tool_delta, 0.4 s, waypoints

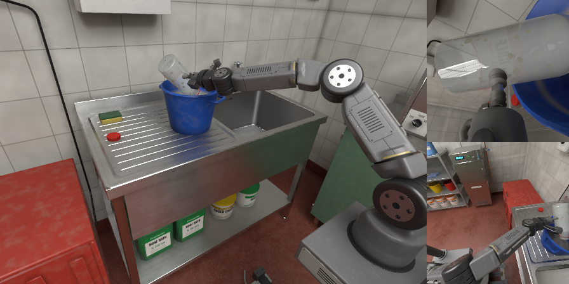R -97 267 900, -75 13 65, 52 72 46, 0. Base. Camera 534, 3 53 85, 100 -6 0

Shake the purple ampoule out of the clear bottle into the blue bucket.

R498496499500500496500 B500500500
